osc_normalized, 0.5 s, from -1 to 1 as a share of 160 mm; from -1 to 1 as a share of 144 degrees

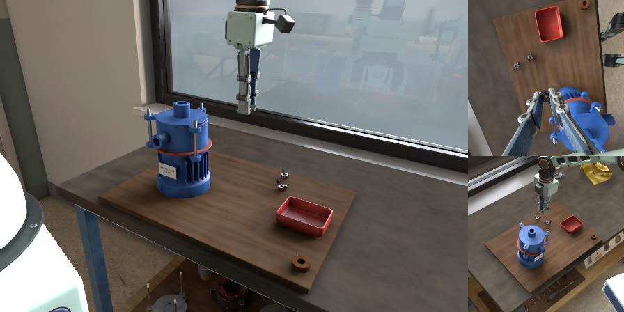R 566 203 226, 1 1 -100, -95 -31 -1, 16. Base. Camera 58 -273 423, 64 64 -42, 72 -69 4

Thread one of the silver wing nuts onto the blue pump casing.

[-0.410, 0.420, 0.185, -0.002, -0.001, 0.429, 0.88, 0.000, 0.000, 0.000]
